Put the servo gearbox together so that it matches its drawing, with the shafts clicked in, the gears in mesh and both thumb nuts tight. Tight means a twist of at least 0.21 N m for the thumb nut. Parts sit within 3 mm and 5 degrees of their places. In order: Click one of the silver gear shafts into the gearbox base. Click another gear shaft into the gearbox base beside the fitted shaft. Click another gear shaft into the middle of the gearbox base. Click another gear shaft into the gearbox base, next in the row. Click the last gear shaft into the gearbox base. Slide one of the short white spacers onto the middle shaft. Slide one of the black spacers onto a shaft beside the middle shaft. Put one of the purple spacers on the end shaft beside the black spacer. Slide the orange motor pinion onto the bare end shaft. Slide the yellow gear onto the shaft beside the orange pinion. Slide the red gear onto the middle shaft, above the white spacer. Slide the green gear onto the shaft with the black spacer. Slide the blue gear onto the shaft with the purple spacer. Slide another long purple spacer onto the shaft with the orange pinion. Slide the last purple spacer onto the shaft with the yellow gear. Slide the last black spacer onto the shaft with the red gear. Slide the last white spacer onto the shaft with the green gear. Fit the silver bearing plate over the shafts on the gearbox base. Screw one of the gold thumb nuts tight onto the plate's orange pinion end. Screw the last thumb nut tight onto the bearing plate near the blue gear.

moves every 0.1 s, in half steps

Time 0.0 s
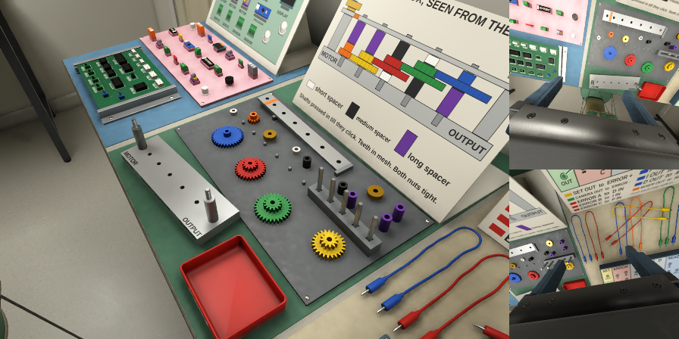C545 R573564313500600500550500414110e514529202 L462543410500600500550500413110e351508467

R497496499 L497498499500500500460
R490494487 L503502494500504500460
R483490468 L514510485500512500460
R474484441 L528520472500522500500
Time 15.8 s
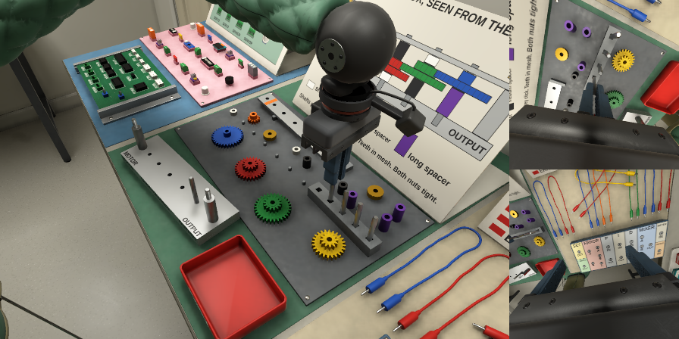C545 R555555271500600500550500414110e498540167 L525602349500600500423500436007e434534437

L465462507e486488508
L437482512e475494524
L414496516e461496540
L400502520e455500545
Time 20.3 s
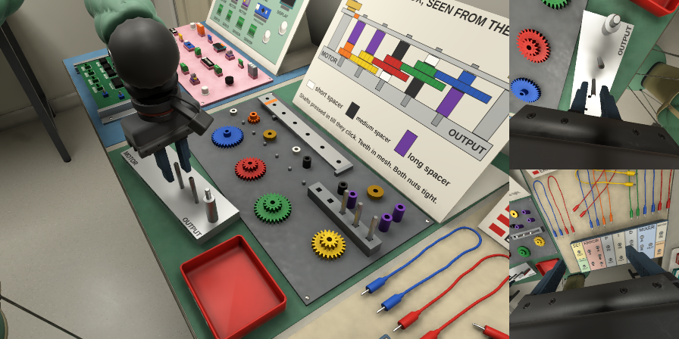C545 R555555271500600500550500414110e498540166 L461609361500600500423500436024e395533466

L498496501
hold
L498478501
L500456500
L508450498
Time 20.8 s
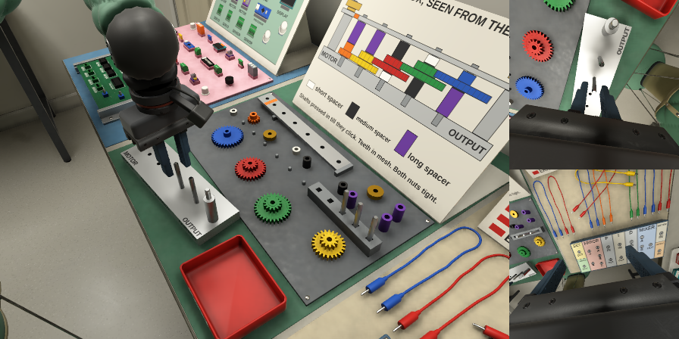C545 R555555271500600500550500413110e498540167 L462606361500600500423500436024e394531466

L519462493
L546476487e539492475
L570488482e559498465
L585496478e569504459
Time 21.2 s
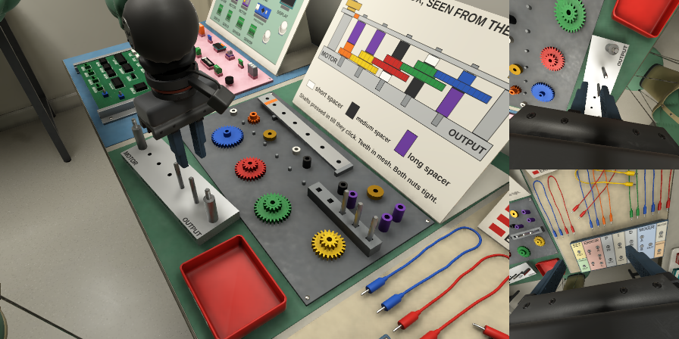C545 R555555271500600500550500413110e498540166 L472599358500600500423500436024e401529461

L591498477e572508457
L591498477e571510455
L588496476e570512454
L590496475e571514451
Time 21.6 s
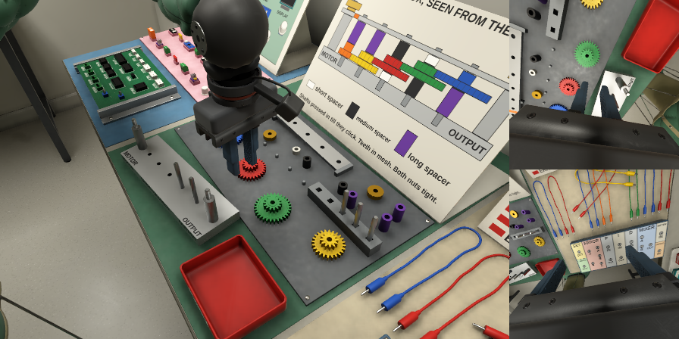C545 R555555271500600500550500414110e498540167 L492599353499600500423500436024e415529452

L589496478e568518450
L589498478e566518447
L592498476e568518441
L590496475e565518441
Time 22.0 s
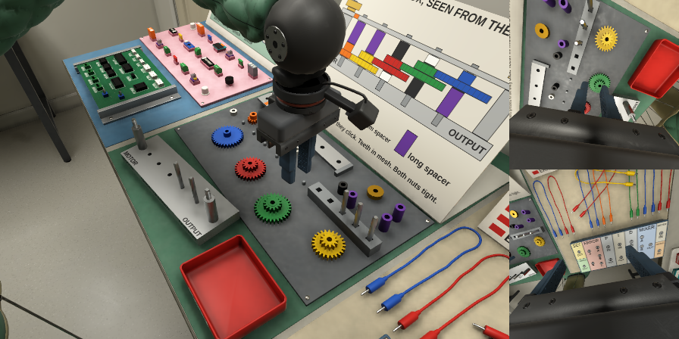C545 R555555271500600500550500413110e498540167 L513599347499600500423500436024e429531441

L583496479e560518444
L565496485
L542496489
L522498494
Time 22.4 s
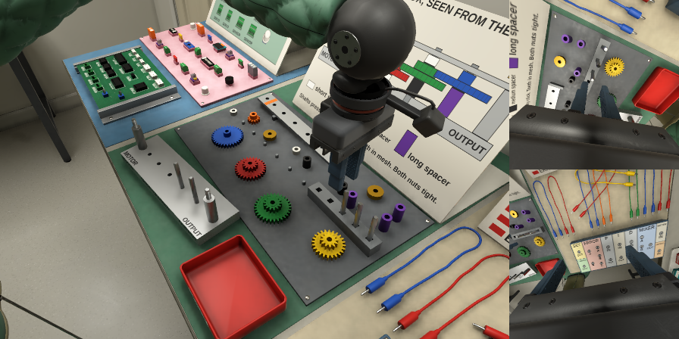C545 R555555271500600500550500414110e498540167 L528599343499600500423500436024e437533432

hold
hold
hold
hold
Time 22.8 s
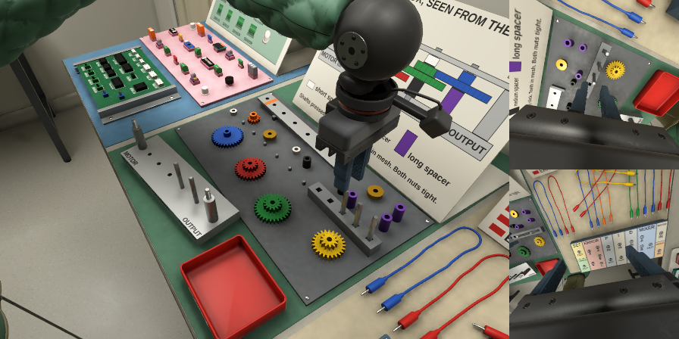C545 R555555271500600500550500413110e498540167 L529599343500600500423500436024e438533431

hold
L498512501
L498526501
L497534502
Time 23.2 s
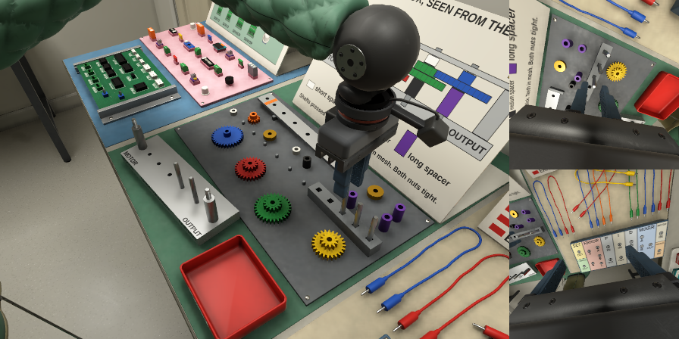C545 R555555271500600500550500413110e498540167 L529603343500600500423500436024e439535431

L497536502e515524494
L497532499e515524494
L497522499e514518492
L496512500e512516493
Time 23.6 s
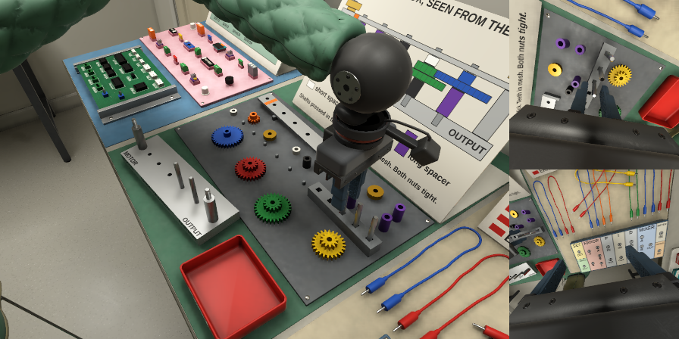C545 R555555271500600500550500413110e498540167 L529610343500600500423500436024e439538432

hold
hold
L498496501500500500477
hold
hold
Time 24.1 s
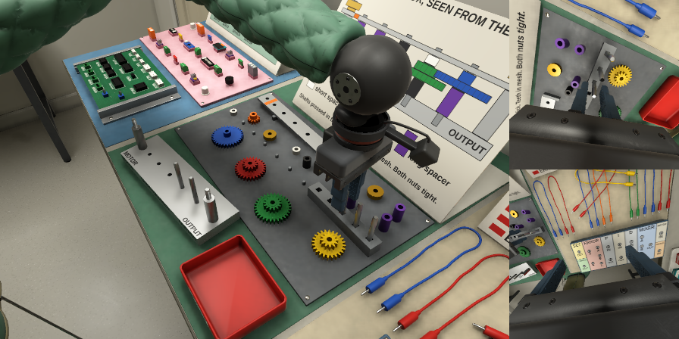C545 R555555271500600500550500413110e498540167 L529610343500600500423500436013e440538432

hold
hold
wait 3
L497486502
L497472502
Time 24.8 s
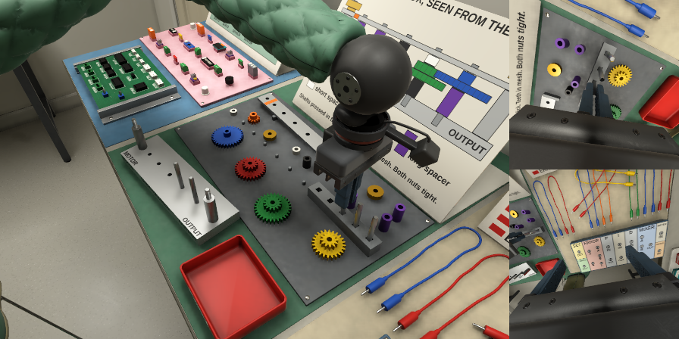C545 R555555271500600500550500413110e498540167 L529610343500600500423500436007e439538432

L497454499
L496444500e502482487
L482446506
L465458511
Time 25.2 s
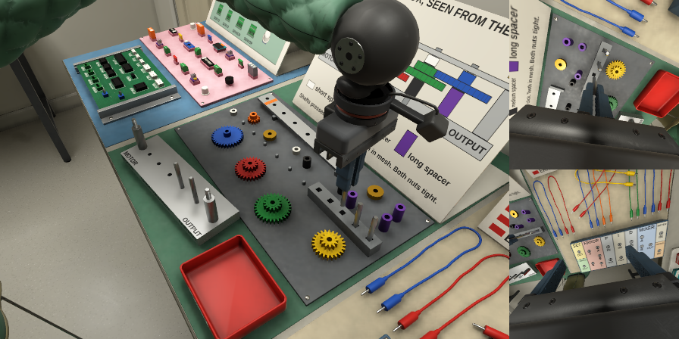C545 R555555271500600500550500414110e498540167 L529601343500600500423500436007e437533432

L441472521
L418480530e458494546
L406484534e448488549
L402482535e444490551
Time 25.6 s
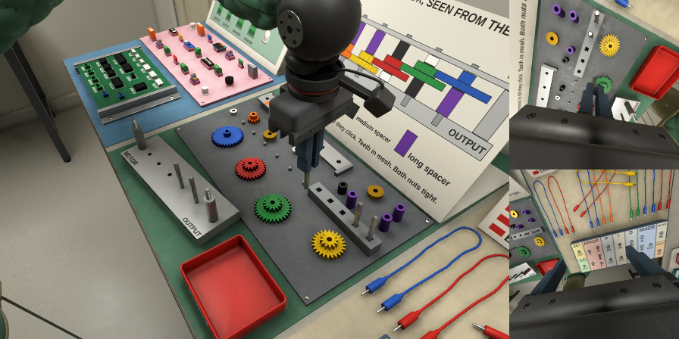C545 R555555272500600500550500414110e498540167 L515595348501600500423501436007e426529442

L402484535e443496550
L404484534e442498548
L404484534e440500547
L404484534e439500546
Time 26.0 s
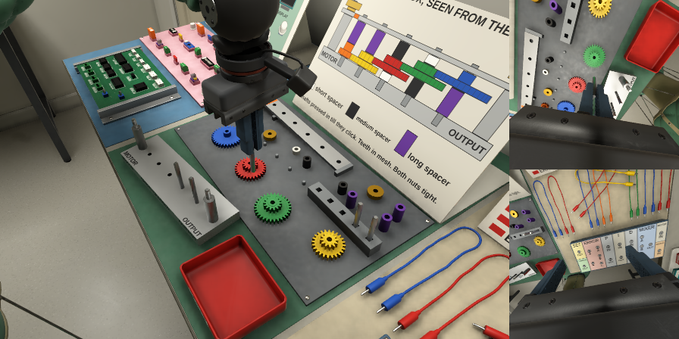C545 R555555271500600500550500413110e498540166 L491592357501600500423501436007e411527454

L400484536e433500544
L402484535e432502542
L407486532e435504539
L417488528e440506533
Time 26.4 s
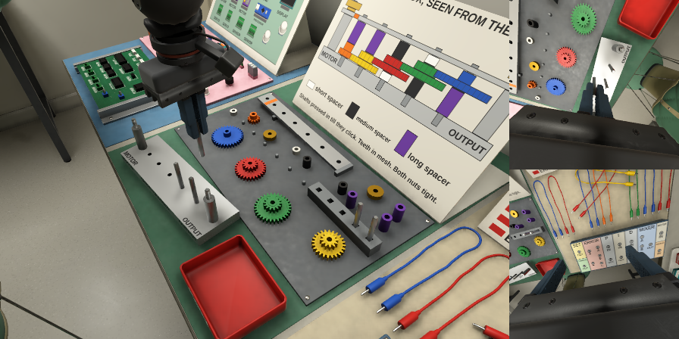C545 R555554271500600500550500413110e498540166 L471589364501600500423501436007e394526464

L438494521e457510525
L458508516e476514519
L463534512e485524518
L462554513e486532520
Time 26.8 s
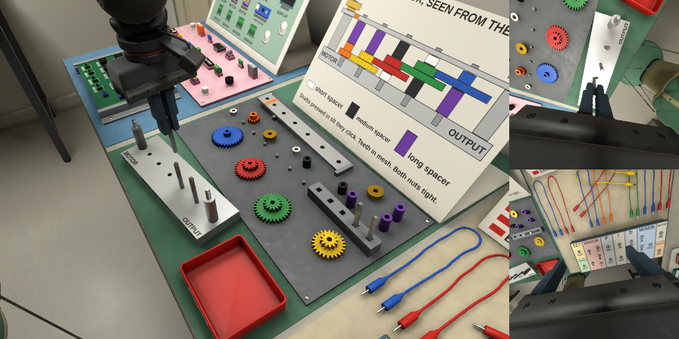C545 R555555271500600500550500413110e498540167 L460592368500600500423500436007e385528469

L466550513
L473534509
L486516504
hold
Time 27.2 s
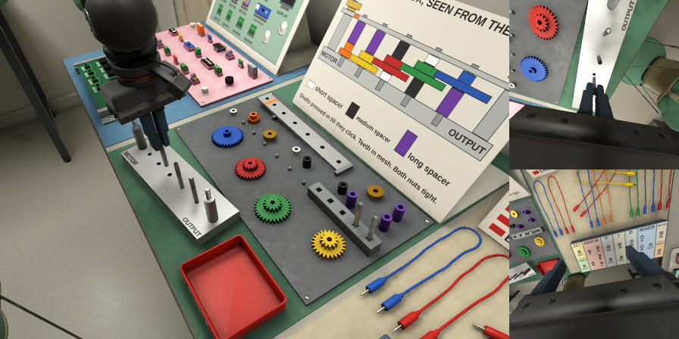C545 R555555272500600500550500414110e498540167 L454601370500600500423500436007e382532472

hold
hold
hold
hold
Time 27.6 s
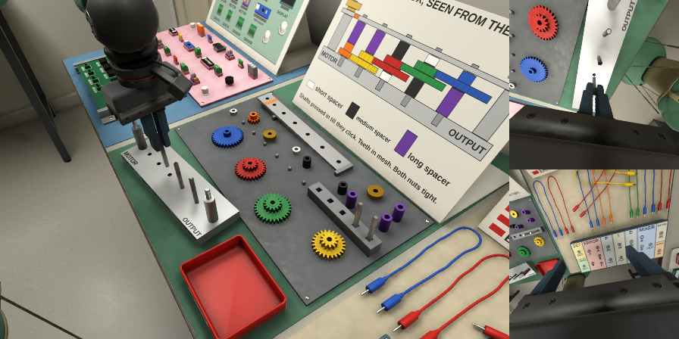C545 R555555271500600500550500413110e498540167 L455601370500600500423500436007e382532472

hold
hold
L496512500
L496528500
L498528501
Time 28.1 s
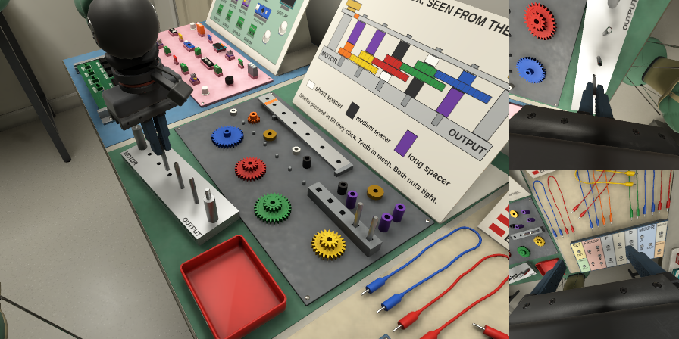C545 R555555271500600500550500413110e498540167 L454604370500600500423500436007e383534472

L498520501
L496518500
L496522500e512510500
L497520502
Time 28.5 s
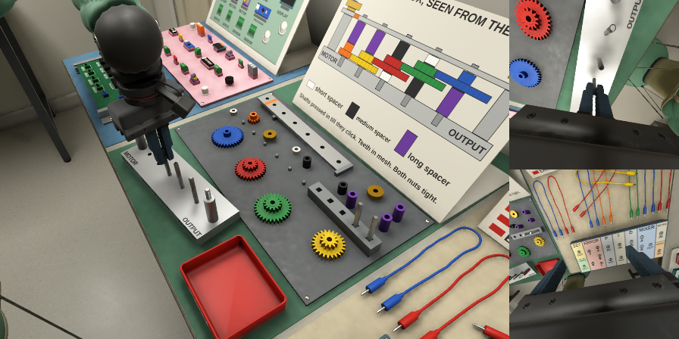C545 R555555271500600500550500413110e498540166 L455609370500600500423500436007e384536473

L497516502
L497514502
hold
hold
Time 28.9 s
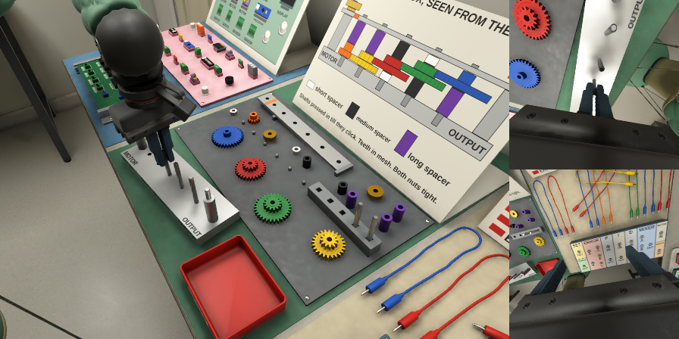C545 R555555271500600500550500413110e498540167 L455610370500600500423500436007e384536473

L497506502
L496496500
L496494500
hold
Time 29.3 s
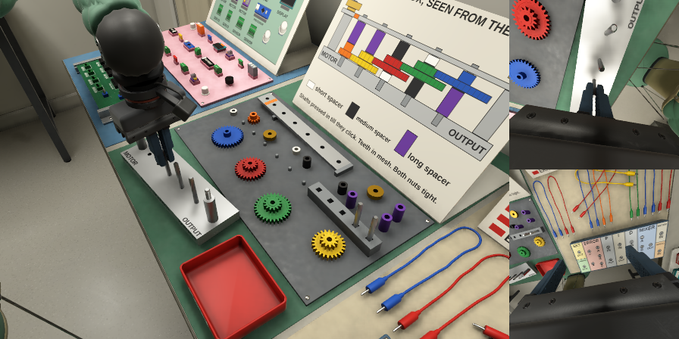C545 R555555272500600500550500413110e498540167 L455610370500600500423500436007e384536473

hold
hold
L497498499
hold
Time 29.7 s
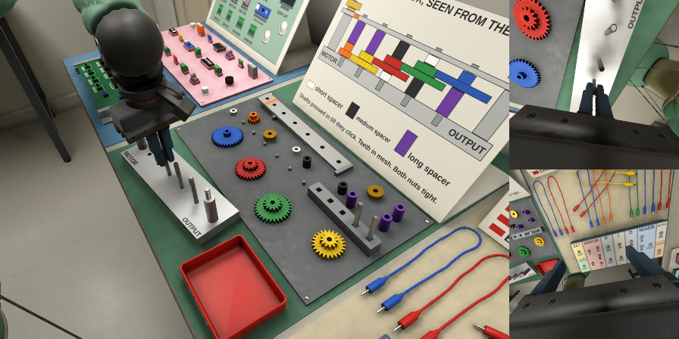C545 R555555271500600500550500413110e498540166 L455610370500600500423500436007e385536473

hold
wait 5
L498498501500500500517
hold
hold
